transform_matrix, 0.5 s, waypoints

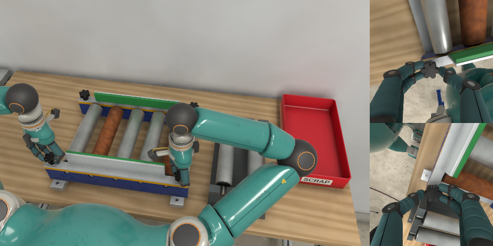R 301 -175 124, 1 1 -100, 91 41 1, 25, tips 0 -21 145, 12 21 146, -12 21 146. L 303 205 124, 0 0 -100, -31 -95 0, 25, tips 0 22 145, 12 -21 147, -12 -20 146. Base. Camera -211 -262 920, 66 10 -74, 15 -99 1
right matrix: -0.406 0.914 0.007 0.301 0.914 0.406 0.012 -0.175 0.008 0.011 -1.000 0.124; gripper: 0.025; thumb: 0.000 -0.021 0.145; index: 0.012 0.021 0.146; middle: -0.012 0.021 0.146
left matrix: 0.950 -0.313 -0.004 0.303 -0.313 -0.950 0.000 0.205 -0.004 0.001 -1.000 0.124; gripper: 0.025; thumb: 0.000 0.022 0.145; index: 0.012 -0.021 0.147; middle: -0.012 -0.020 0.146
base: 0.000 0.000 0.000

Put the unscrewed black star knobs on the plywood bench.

right matrix: -0.543 0.840 0.006 0.302 0.840 0.543 0.013 -0.176 0.008 0.013 -1.000 0.127; gripper: 0.010; thumb: 0.000 -0.011 0.142; index: 0.012 0.013 0.144; middle: -0.012 0.012 0.144
left matrix: 0.984 -0.178 -0.004 0.304 -0.178 -0.984 0.000 0.204 -0.004 0.001 -1.000 0.127; gripper: 0.010; thumb: 0.000 0.009 0.141; index: 0.012 -0.011 0.144; middle: -0.012 -0.012 0.144
